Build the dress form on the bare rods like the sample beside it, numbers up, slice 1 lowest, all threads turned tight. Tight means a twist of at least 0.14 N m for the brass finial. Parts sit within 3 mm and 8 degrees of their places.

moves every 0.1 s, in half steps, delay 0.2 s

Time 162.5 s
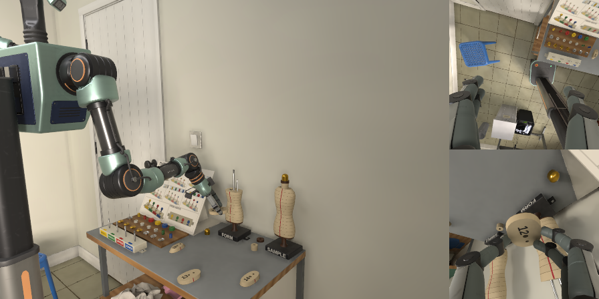C510 R489607543550585517485489598042t500469645i512534647m488522645e421558463 L313512593500600500587500450126t500575645i512426647m488426647e241438562

R507414507500538500500i500490498m500502500
R511412510500538500500m500502501
R514414512500536500500i500488498
R520420517500536500500t500508498i500487498m500499500
R526424524500536500500t500509498
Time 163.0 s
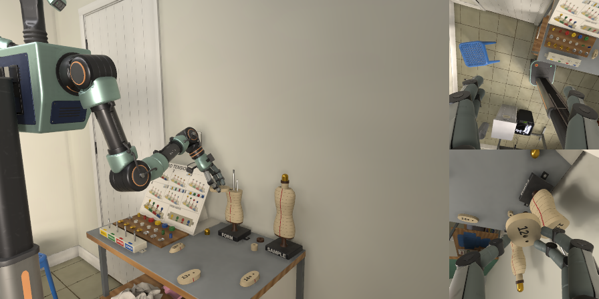C510 R491584545553585499520488597043t500469645i512534647m488524645e424557478 L313512593500600500587500450126t500575645i512426647m488426647e241438562

R533430532500538500500i500486497m500498499
R537444536500536500500m500499500
R540462541500536500500
R540480543502538500500
R532504540502538500500i500487498
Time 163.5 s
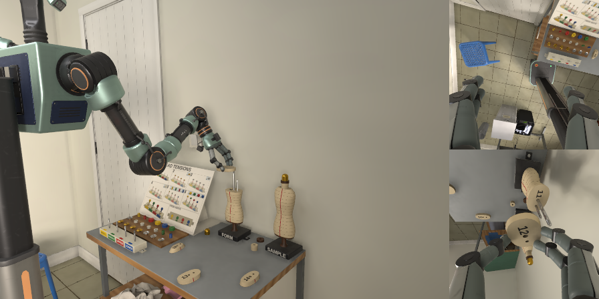C510 R498566552550585482551488585042t500469645i512534647m488523645e433549499 L313512593500600500587500450126t500575645i512426647m488426647e241438562

R523520532500534500500t500508498i500488498
R510522516500520500500i500489498
R503512505t500508499i500488498m500501500
hold
hold
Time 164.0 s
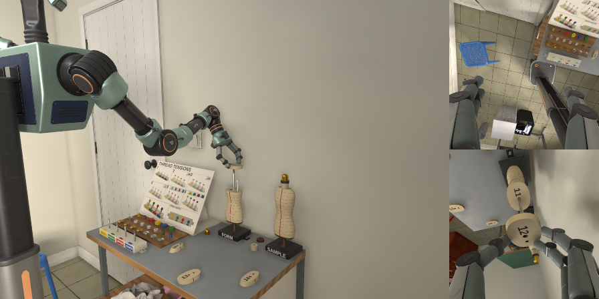C510 R506567561542585468574489566042t500469645i512534647m488523645e440537514 L313512593500600500587500450126t500575645i512426647m488426647e241439562

hold
Rt500507498i500490498
Rm500501500
Rt500506498
Rt500506499i500488498
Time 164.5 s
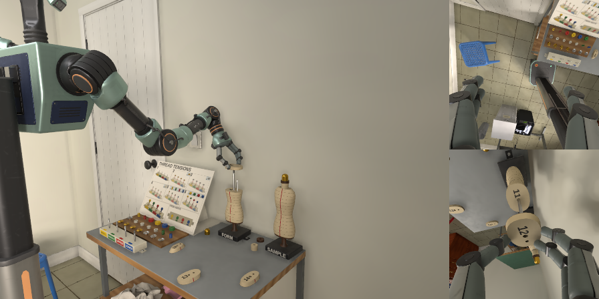C510 R505568561542585468574488566043t500469646i512534647m488523645e440537514 L313512593500600500587500450126t500575645i512426647m488426647e241439562

R501498496t500508499i500487498m500499500
Rt500510498i500486498m500498500
hold
Rt500509498i500488498
Rt500508498i500489498
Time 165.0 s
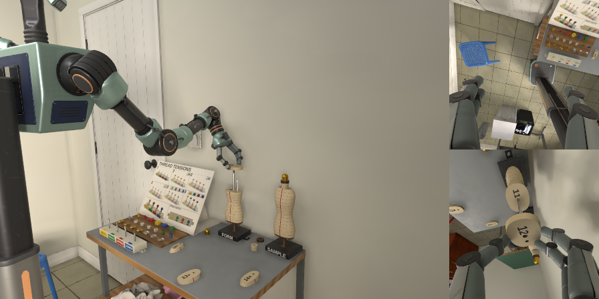C510 R506568561542585468574488566043t500469646i512534647m488523645e440537514 L313512593500600500587500450126t500575645i512426647m488426647e241439562

R498500498t500506499i500490498m500502500
R498502500498502500500
R496504499t500505499
R498506498t500506499
R499510496i500488498
R501512496t500508498m500499500
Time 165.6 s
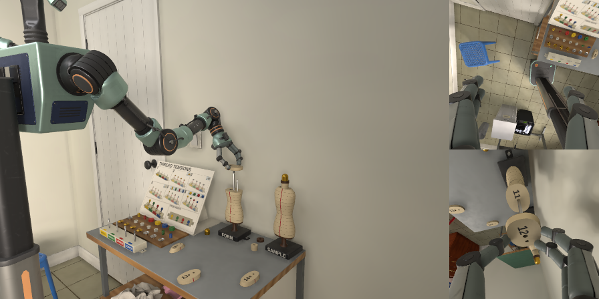C510 R505568561542585467575489566043t500469646i512534647m488524645e439536515 L313512593500600500587500450126t500575645i512426647m488426647e241439562

R500508498
hold
Ri500489498
R498498498
hold
hold
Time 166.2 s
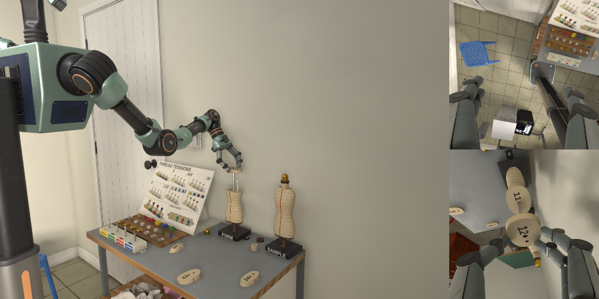C510 R505571561542585467575489566043t500469646i512534647m488523645e439537514 L313512593500600500587500450126t500575645i512426647m488426647e241439562

R501518496
R501536496
R499542496
R498540498
R498544498
R498546498
